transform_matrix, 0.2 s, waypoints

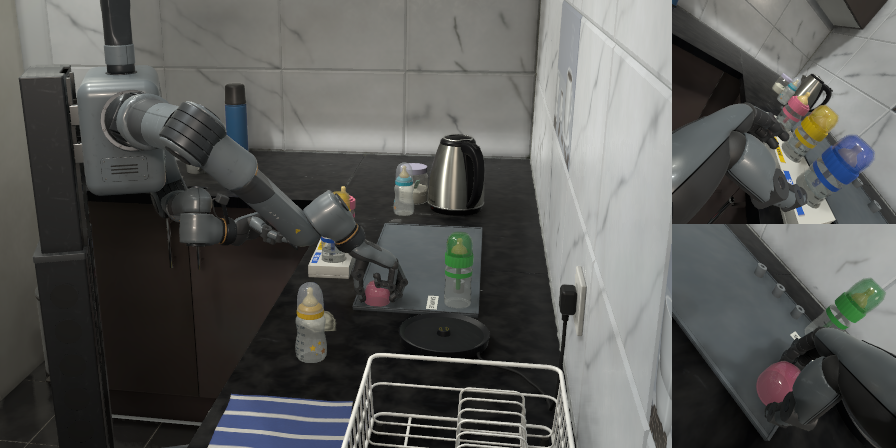R 547 -354 27, 0 2 -100, 100 -5 0, 45, tips 17 16 124, 26 79 125, 6 77 124, -13 40 63. L 403 -93 87, 90 -34 -26, -36 -93 0, 64, tips 17 -6 124, 27 -87 125, 6 -87 125, -13 -40 67. Base. Camera 138 -1927 727, 19 93 -32, 98 -20 -1
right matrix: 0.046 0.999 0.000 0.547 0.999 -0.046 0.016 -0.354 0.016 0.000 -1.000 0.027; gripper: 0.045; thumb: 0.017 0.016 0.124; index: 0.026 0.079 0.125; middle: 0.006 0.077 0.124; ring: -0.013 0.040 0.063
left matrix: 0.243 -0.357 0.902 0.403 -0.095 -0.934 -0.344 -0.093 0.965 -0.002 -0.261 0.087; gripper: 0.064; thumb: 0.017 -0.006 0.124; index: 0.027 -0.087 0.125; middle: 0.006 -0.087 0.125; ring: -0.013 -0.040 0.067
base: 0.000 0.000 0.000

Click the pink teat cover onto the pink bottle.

right matrix: 0.046 0.999 0.001 0.547 0.999 -0.046 0.016 -0.354 0.016 0.000 -1.000 0.067; gripper: 0.030; thumb: 0.019 0.038 0.119; index: 0.025 0.065 0.123; middle: 0.006 0.065 0.122; ring: -0.013 0.040 0.059
left matrix: 0.238 -0.354 0.905 0.403 -0.097 -0.935 -0.340 -0.092 0.966 -0.007 -0.257 0.087; thumb: 0.017 -0.005 0.124; index: 0.027 -0.088 0.125; middle: 0.006 -0.088 0.125; ring: -0.013 -0.041 0.066
